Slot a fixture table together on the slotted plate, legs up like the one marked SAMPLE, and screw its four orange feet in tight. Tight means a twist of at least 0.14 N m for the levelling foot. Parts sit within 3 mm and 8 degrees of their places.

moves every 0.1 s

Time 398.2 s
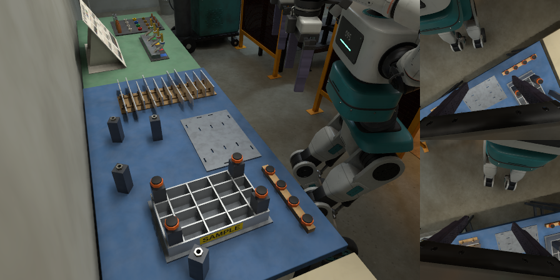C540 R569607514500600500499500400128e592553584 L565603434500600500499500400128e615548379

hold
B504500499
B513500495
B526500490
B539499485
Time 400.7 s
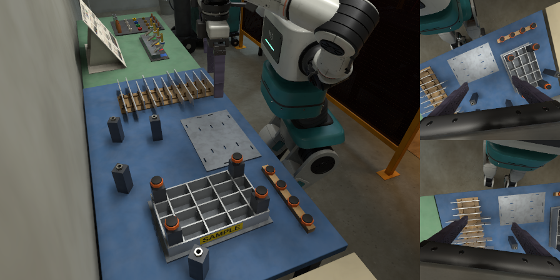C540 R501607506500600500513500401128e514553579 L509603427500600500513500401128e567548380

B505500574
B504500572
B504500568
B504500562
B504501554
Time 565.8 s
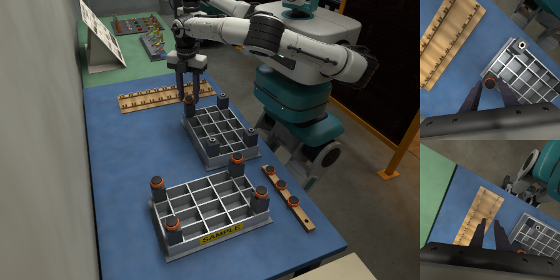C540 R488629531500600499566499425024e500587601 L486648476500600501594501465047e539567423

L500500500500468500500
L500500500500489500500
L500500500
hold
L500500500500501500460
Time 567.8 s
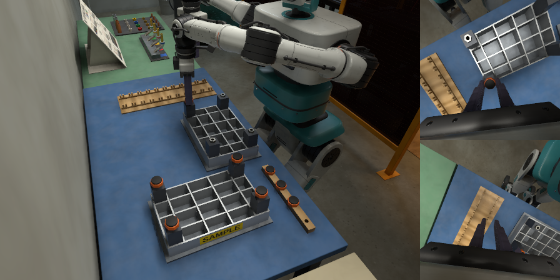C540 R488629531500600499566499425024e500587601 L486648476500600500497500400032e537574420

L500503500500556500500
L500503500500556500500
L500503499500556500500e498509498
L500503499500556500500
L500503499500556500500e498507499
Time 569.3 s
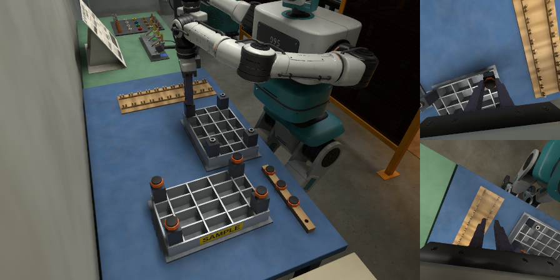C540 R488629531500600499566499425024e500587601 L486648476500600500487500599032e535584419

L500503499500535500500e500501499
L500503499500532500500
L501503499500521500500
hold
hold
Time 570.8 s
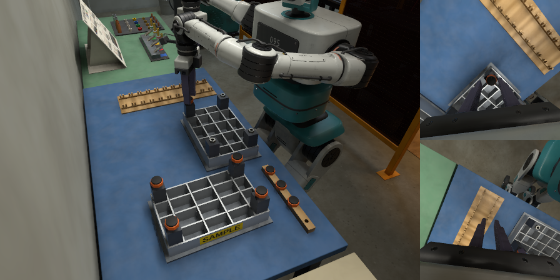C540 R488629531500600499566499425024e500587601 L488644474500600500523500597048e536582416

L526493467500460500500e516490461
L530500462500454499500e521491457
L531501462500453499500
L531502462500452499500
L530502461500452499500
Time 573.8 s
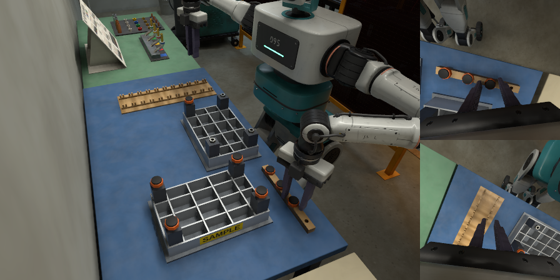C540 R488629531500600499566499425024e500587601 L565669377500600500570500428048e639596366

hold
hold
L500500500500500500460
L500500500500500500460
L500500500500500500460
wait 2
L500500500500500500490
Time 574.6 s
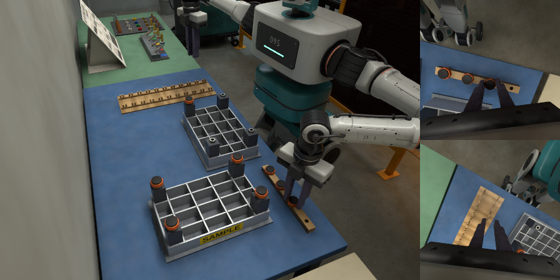C540 R488629531500600499566499425024e500587601 L565670377500600500569500428033e639596366

L500492500500500500490
L500478500500500500490
L496466503500498500500
L491459507500495500500
L483460513501491500500e477483494
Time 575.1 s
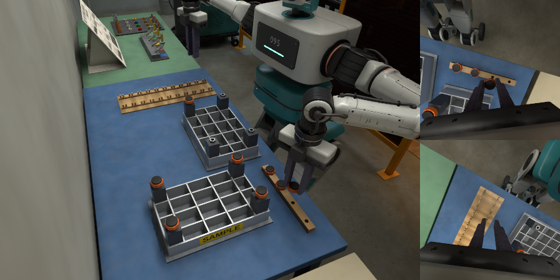C540 R488629531500600499566499425024e500587601 L562654380499600500573501432032e637594365

L474467520501487500500
L467475525500484499500
L463481529500482500500
L462484530500481501500
L463485530501481501500
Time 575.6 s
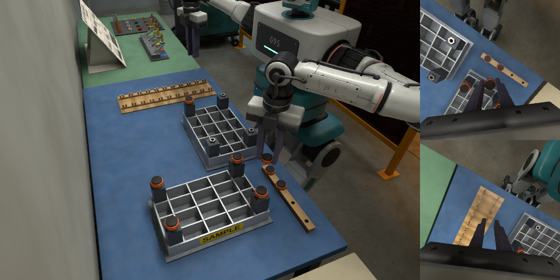C540 R488629531500600499566500425024e500587601 L543642394500600500591500459032e613581362

L462486530501481501500
L462486529500481500500e454477511
L462486530500481500500e455477515
L462486530500481501500e458480518
L463486529500481501500e460483520
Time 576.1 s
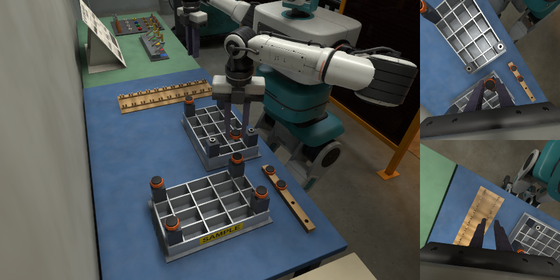C540 R488629531500600499566500425024e500587601 L522634411501600500600499495032e587569369

L463486529500481501500e461485523
L466492527501483501500e467489522
L472502521500486501500
L483509513500491501500
L493512505
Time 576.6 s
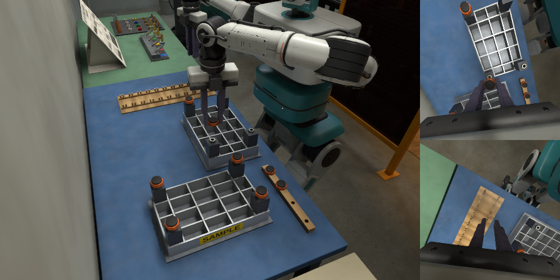C540 R488629531500600499566499425024e500587601 L507633422500600500598500521033e569564379

L499510501
L500506500
L500503500
hold
hold
hold
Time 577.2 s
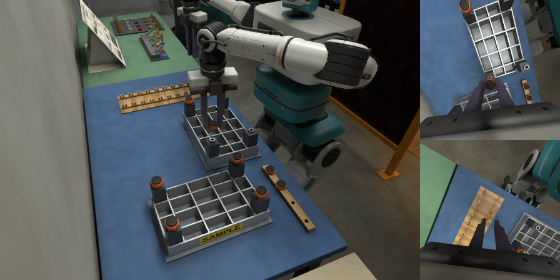C540 R488629531500600499566499425024e500587601 L507636422500600500598500520033e569566379

L500504499500499500500
L500509498
L500514499
L500516500
L500514500
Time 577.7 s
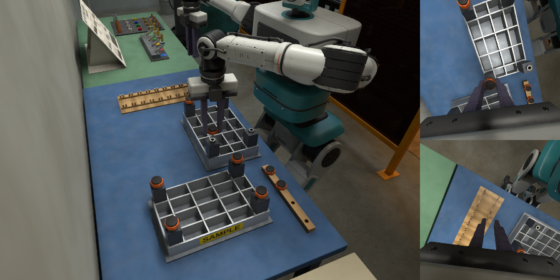C540 R488629531500600499566499425024e500587601 L507641422500600500598500521033e568568378

L500511500
L500509500
L500508500
L500508500
L500507500
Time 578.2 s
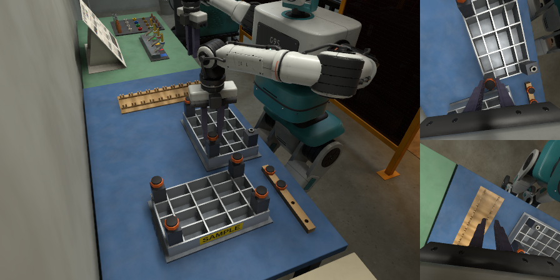C540 R488629531500600499566499425024e500587601 L507647422500600500598500521033e568570377

L500504500
hold
hold
L501503500500523500500e500502499
L501503500500547500500
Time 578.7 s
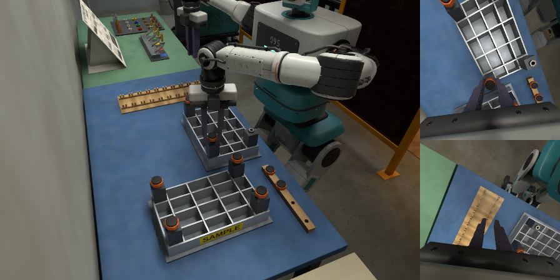C540 R488629531500600499566499425024e500587601 L507647422500600500600500507033e568571377

L501503500500556500500
L501503500500557500500e499509497
L501503499500557500500
L501503499501556500500
L501503499501556500500e500509497
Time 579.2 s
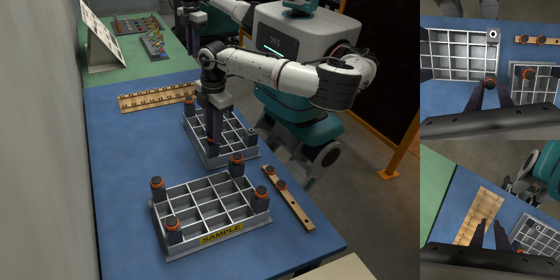C540 R488629531500600499566499425024e500587601 L508647421500600500555500416033e567576375

L500503499500557500500
L500503499500557500500e499506499
L500503499501556500500
L500503499501556500500
L500503499500557500500e498508499
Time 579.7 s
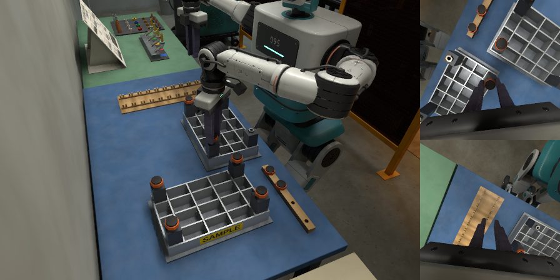C540 R488629531500600499566499425024e500587601 L508647421500600500444500417033e567580374

L500503499500557499500
L499503499500556499500
L499503500500556500500e498506500
L500503500500557500500
L499503500500557500500
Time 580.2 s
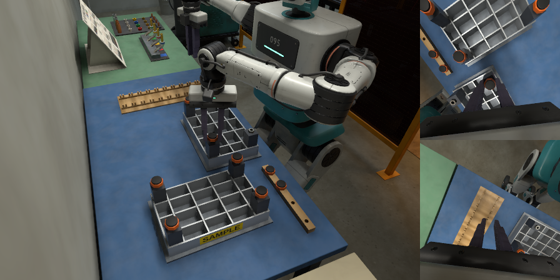C540 R488629531500600499566499425024e500587601 L507647421500600500400500510033e566583374

L499503500500557499500e499503500
L499503500500557499500
L500503500500556500500
L500503501500556500500
L500503501500553500500e499504500
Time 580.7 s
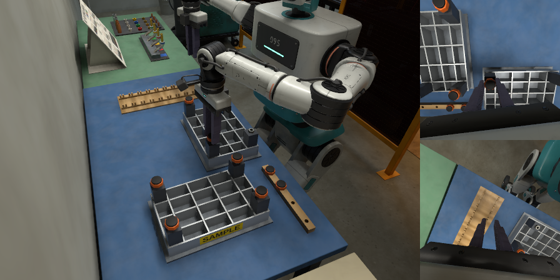C540 R488629531500600499566499425024e500587601 L507647421500600500460500592033e566586374

L500503500500533500500
L500503500500512500500
hold
hold
L500503500500500499514
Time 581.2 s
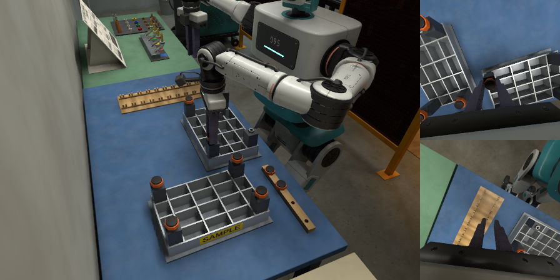C540 R488629531500600499566499425024e500587601 L507647421499600500479500598033e566586374

hold
hold
hold
hold
L500500500
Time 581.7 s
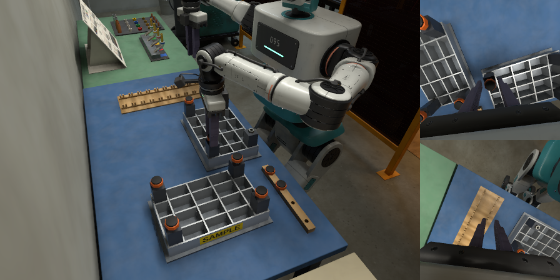C540 R488629531500600499566499425024e500587601 L507648421500600500479500598047e565586374

L500499500500496501500
L501498500500476500500
L502497500500455500500
L501498501499446500500e500494501
L500499501499445500500
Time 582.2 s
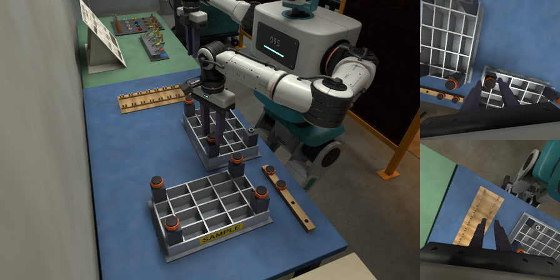C540 R488629531500600499566499425024e500587601 L507647421500600499422500563047e566585374

L500500500500445500500e501493501
L500500499500444500500
L500500500500444500500
L500500501500444500500e500495501
L500500500500444500500
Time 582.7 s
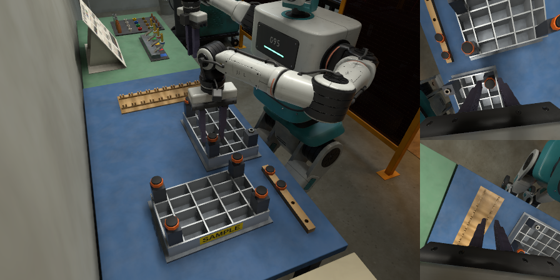C540 R488629531500600499566499425024e500587601 L507647421500600500408500461047e566582374

L500500500500445500500e501492501
L501501500500445500500
L500500500500444500500
L500500500500444499500e501492502
L500500500500444500500
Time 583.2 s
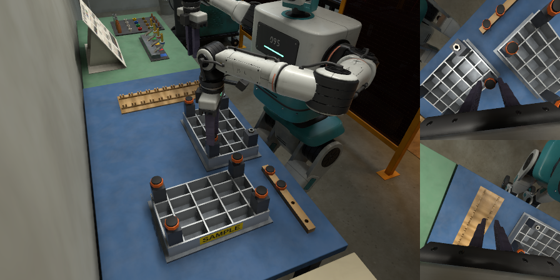C540 R488629531500600499566499425024e500587601 L507647421500600500489500401047e567578375

L500500500500444500500
L500500500500444500500e502493501
L500500500500444500500
L500499500500445500500
L500500500500445500500e502491502
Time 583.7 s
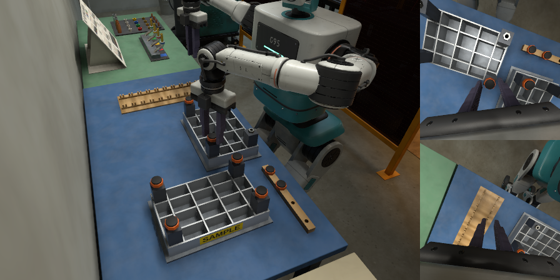C540 R488629531500600499566499425024e500587601 L508647421500600500582500443047e567575376

L500500500500444500500
L500500500500444500500
L500500500500448500500e501490503
L500500500500468500500
hold
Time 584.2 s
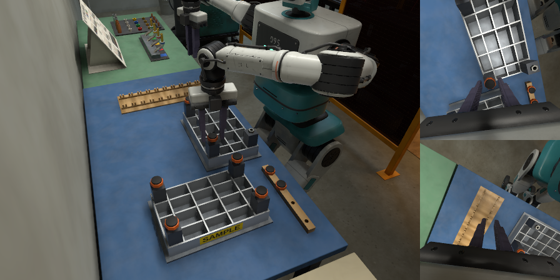C540 R488629531500600499566499425024e500587601 L508647421500600500598500522047e568570377

hold
hold
L500500500500500500460
L500500500500500500460
L500500500500500500460
L500500500500500500465
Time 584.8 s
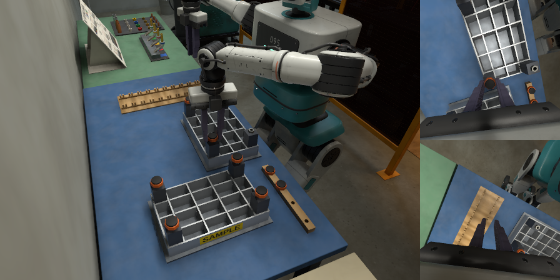C540 R488629531500600499566499425024e500587601 L508647421500600500598500521033e568570377

hold
hold
L500501500500513500500
L500502500500536500500
L500503500500551500500
L500503500501555500500e499510497
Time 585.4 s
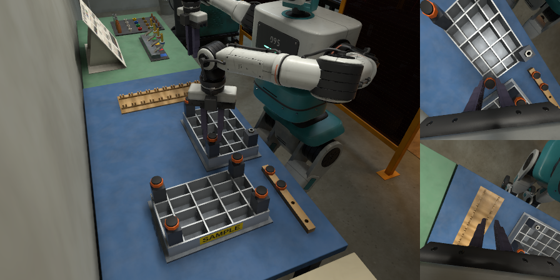C540 R488629531500600499566499425024e500587601 L507647421500600500597500476032e568573376

L500503500501556500500
L500503500500556500500e499508498
L500503500500556500500
L500503500500557500500
L500503500501557500500e499507498
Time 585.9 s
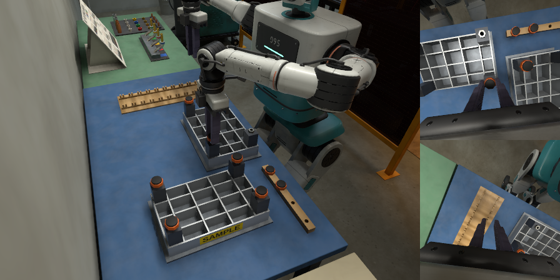C540 R488629531500600499566499425024e500587601 L507647421500600500525500403032e567577375

L500503500501556500500
L501503500500556500500
L501503500500557500500e499507499
L500503500501557499500
L500503500501556500500
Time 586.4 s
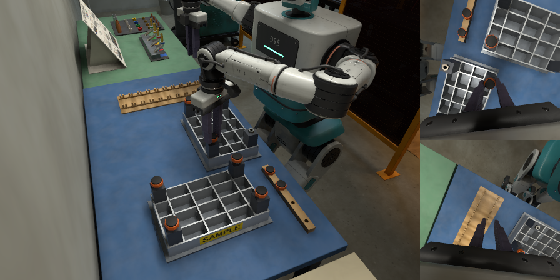C540 R488629531500600499566499425024e500587601 L507647421500600500427500432032e566580375

L501503500500556500500e499507499
L501503500500556500500
L500503500500556499500e498506500
L500503500500556499500
L500503500500557500500e500505499
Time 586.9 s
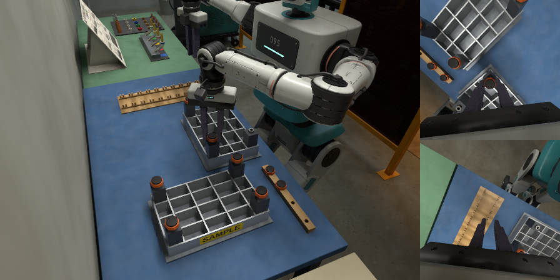C540 R488629531500600499566499425024e500587601 L507648421500600500405500531032e566584374

L501503500500557500500
L500503500500556500500
L500503500500556499500e500504499
L500503500500544500500
L500503500500521500500
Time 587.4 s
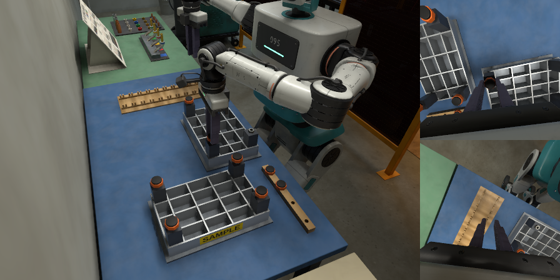C540 R488629531500600499566499425024e500587601 L507648421499600499474500597032e566586374

hold
hold
L500503500500500500514
hold
hold
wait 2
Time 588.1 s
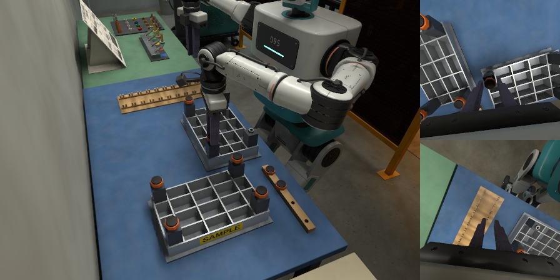C540 R488629531500600499566499425024e500587601 L508648421499600500479500598040e566586374

hold
L500500500500496500500
L500499500500476500500
L500497500500455500500e500494501
L500497500500446500500
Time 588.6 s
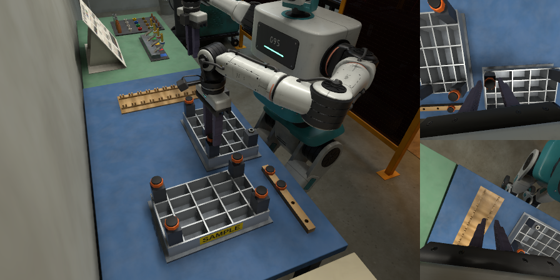C540 R488629531500600499566499425024e500587601 L507648421500600500446500584046e566585374

L500499500500445500500
L500501499500445499500e501493501
L500500499500444499500
L500500500500444500500
L500500501500444500500
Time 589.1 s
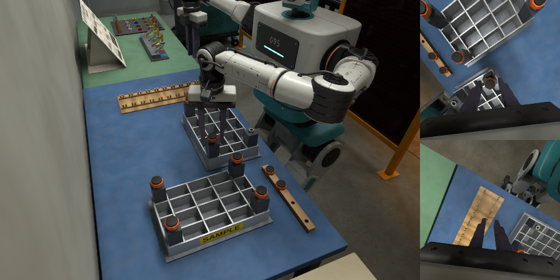C540 R488629531500600499566499425024e500587601 L507648421500600500400500503046e566583374

L500500500499444500500e501493501
L500500500499445500500
L500500501500445500500e501493501
L500500500501444500500
L501500500500444500500
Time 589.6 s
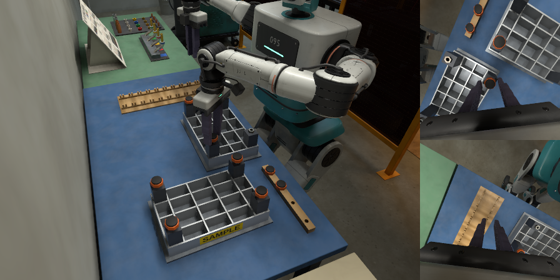C540 R488629531500600499566499425024e500587601 L507648421500600500459500409046e567579375

L500500500500444500500e501492502
L500500500500444500500
L500500500500445500500
L500500500500445500500e501492502
L500500500500444500500
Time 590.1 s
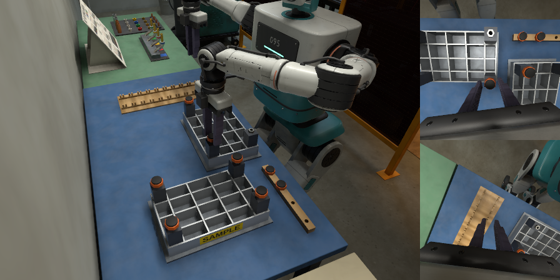C540 R488629531500600499566499425024e500587601 L508648421500600500560500420046e567575376

L500500500501444500500e502491502
L500500500501444500500
L500500500500444500500
L500500500500449500500e500491504
L500500500500469500500
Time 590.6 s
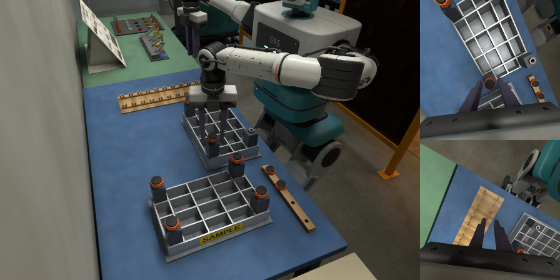C540 R488629531500600499566499425024e500587601 L508648421500600500599500512046e568570377

L499499500500489500500
L500500500
hold
L500500500500500500460
L500500500500500500460
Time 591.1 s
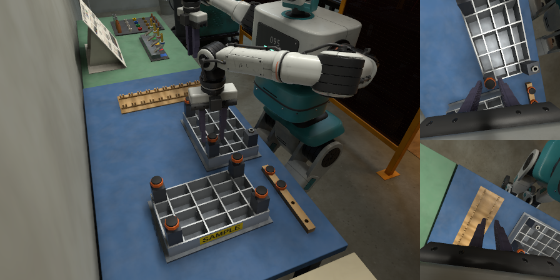C540 R488629531500600499566499425024e500587601 L507648421500600500598500522046e568570377

L500500500500500500460
L500500500500500500461
hold
hold
L500500500500504500500
L500502500500524500500
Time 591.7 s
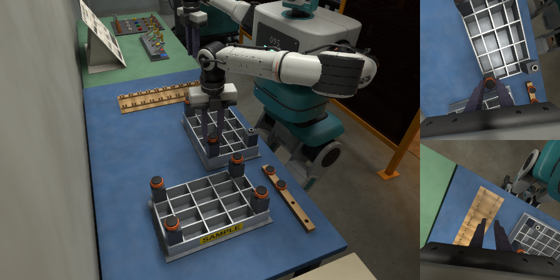C540 R488629531500600499566499425024e500587601 L507648421500600500599500514032e568570377

L500503500500545500500
L500503500500554500500e499509497
L500503500500556500500
L500503500500557500500e499507498
L500503500501557500500
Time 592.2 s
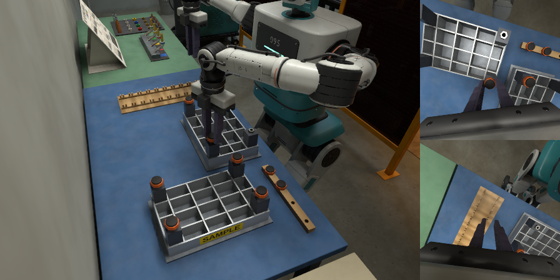C540 R488629531500600499566499425024e500587601 L507648421500600500563500422032e567574376

L500503500501556500500
L500503500500556500500e498510498
L500503500500556500500
L500503500501557500500e499506499
L500503500501557500500
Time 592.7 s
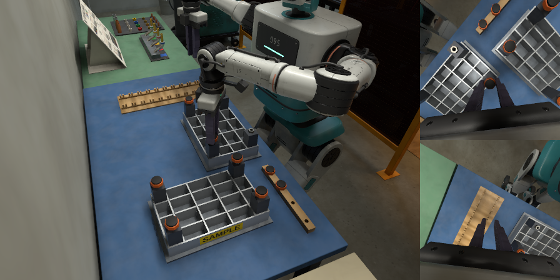C540 R488629531500600499566499425024e500587601 L507648421500600500472500404032e567579375

L500503500500556500500
L501503500500556500500e499507499
L500503500500557500500
L500503500500557499500
L500503500500556499500e499505499
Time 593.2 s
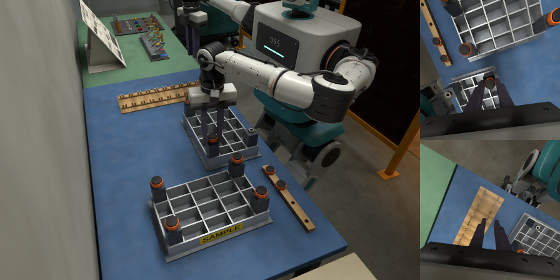C540 R488629531500600499566499425024e500587601 L507648421500600500401500489032e566582374

L501503500500556500500
L501503500500556500500
L500503500500556499500e498507500
L500503500500556499500
L500503500500557500500e500505499
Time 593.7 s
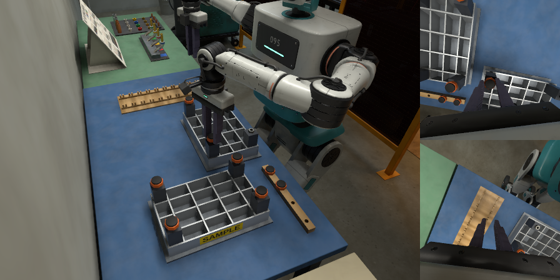C540 R488629531500600499566499425024e500587601 L507648421500600499434500575032e566585374

L501503500500553500500
L500503500500533500500
hold
hold
hold
L500503500500500499514
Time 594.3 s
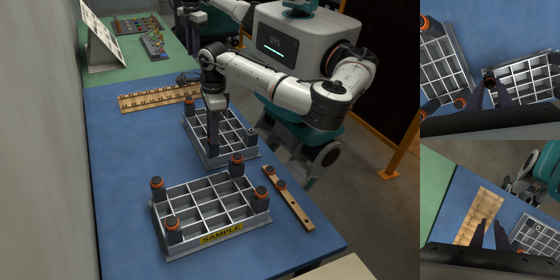C540 R488629531500600499566499425024e500587601 L507648421499600500478500598032e566586374

hold
hold
hold
hold
hold
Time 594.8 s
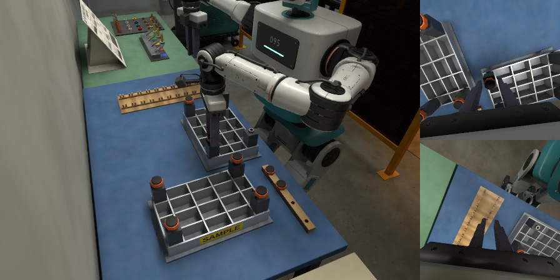C540 R488629531500600499566499425024e500587601 L507649421500600500478500598046e565587374

L500499500500487500500
L500498500500465500500e502493500
L500498500500450500500
L501498500500445500500
L500499500499444500500e500494501
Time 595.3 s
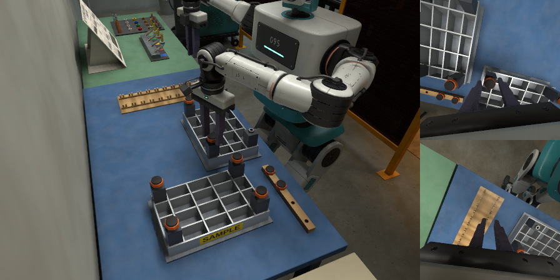C540 R488629531500600499566499425024e500587601 L508648421500600500422500563046e566585374

L500500500499444500500
L500500500500444500500
L500501500500444500500e502494500
L500500500500444500500
L500500500500445500500
